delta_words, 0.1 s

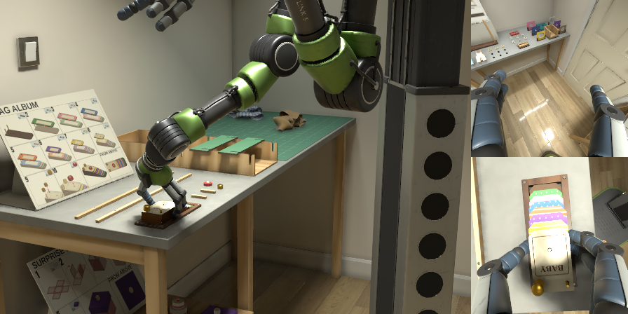R -181 517 1583, 17 91 39, 91 1 -42, 53, tips 0 -35 145, 12 35 146, -12 35 146. L -141 24 1007, -73 57 -38, -47 -1 88, 126, tips 0 75 145, 12 -74 147, -12 -74 147. Base. Camera 547, 0 24 97, 100 0 0

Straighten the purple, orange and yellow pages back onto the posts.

R left 1 down 1 away 1 tipright 1 close 15t500513497i500490498m500489498 L right 0 B500500500
